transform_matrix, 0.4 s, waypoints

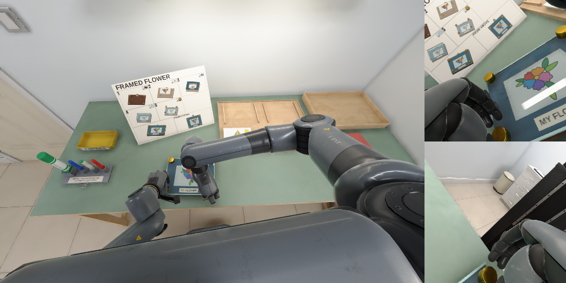R 307 -32 806, 0 2 -100, -96 -26 0, 31, tips 15 23 124, 26 70 124, 6 70 125, -13 40 67. L 352 147 807, -1 -1 -100, -100 0 1, 31, tips 17 -22 124, 26 -70 125, 6 -70 124, -13 -40 67. Base. Head -9 57. Camera 119 -11 1470, 54 -8 -84, -16 -99 0
right matrix: 0.265 -0.964 -0.002 0.307 -0.964 -0.265 0.018 -0.032 -0.018 -0.003 -1.000 0.806; gripper: 0.031; thumb: 0.015 0.023 0.124; index: 0.026 0.070 0.124; middle: 0.006 0.070 0.125; ring: -0.013 0.040 0.067
left matrix: 0.001 -1.000 -0.011 0.352 -1.000 -0.001 -0.010 0.147 0.010 0.011 -1.000 0.807; gripper: 0.031; thumb: 0.017 -0.022 0.124; index: 0.026 -0.070 0.125; middle: 0.006 -0.070 0.124; ring: -0.013 -0.040 0.067
base: 0.000 0.000 0.000
head: -0.156 0.996

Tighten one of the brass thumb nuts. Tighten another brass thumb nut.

right matrix: 0.226 -0.974 -0.001 0.310 -0.974 -0.226 0.016 -0.032 -0.016 -0.002 -1.000 0.804; gripper: 0.021; thumb: 0.017 0.026 0.123; index: 0.025 0.063 0.124; middle: 0.006 0.063 0.125
left matrix: -0.035 -0.999 -0.011 0.349 -0.999 0.035 -0.007 0.149 0.007 0.011 -1.000 0.806; gripper: 0.021; thumb: 0.017 -0.025 0.124; index: 0.025 -0.064 0.124; middle: 0.006 -0.063 0.124; ring: -0.013 -0.040 0.066
